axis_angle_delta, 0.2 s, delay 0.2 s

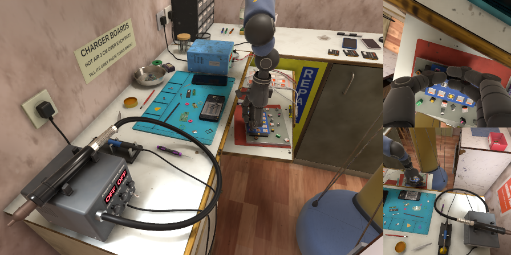R 532 -353 793, 8 1 -100, -22 -97 -3, 1, tips 0 -13 159, 15 8 159, -15 12 161. Base. Camera 943 228 1382, -21 -72 -66, -95 31 -4

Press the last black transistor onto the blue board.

position: 0.1 0.0 -0.6; rotation: 0.05 -0.04 1.00 0.3; gripper: 0.0; thumb: 0.0 0.4 -0.2; index: 0.0 -0.1 -0.1; middle: 0.0 -0.6 -0.3
base: 0.0 0.0 0.0
